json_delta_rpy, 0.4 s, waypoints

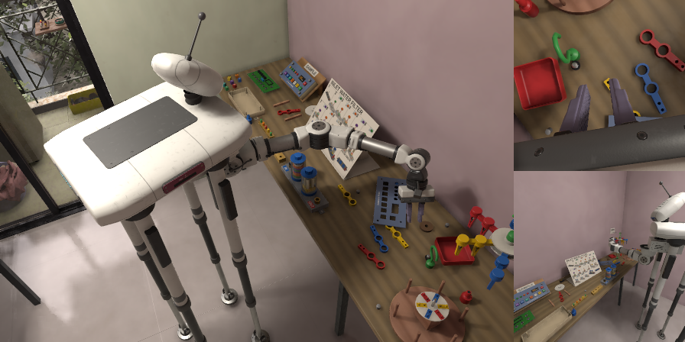R 625 -570 169, -28 -31 -91, -73 69 -1, 26. Base. Camera -294 -949 1334, 41 58 -70, 76 -64 -10

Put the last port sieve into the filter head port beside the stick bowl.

{"arm": {"position": {"x": 0.0, "y": -0.1, "z": -0.2}, "rotation": {"roll": 0.0, "pitch": 0.0, "yaw": -0.1}}, "base": {"forward": 4.7, "left": -11.3, "turn_left": 0.0}}
